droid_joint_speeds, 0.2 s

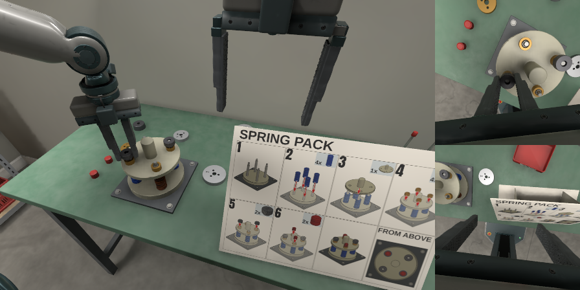R joints 145 9 -110 100 -37 77 -106, 440 44 339, 0 0 -100, 0 -100 0, 128. L joints -24 128 20 127 114 -63 81, 444 374 140, 0 0 -100, 58 -82 0, 31. Torso joints 639. Base. Head 17 41. Camera 134 27 521, 72 22 -66, 29 -96 0

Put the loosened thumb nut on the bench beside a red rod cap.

[0.00, 0.00, 0.00, 0.00, 0.00, 0.00, 0.00, 0.00, 0.14, 0.27, -0.32, 0.01, 0.17, 0.32, 1.75, 1.00, 0.000, 0.000, 0.000, 0.00, 0.00, 0.00]
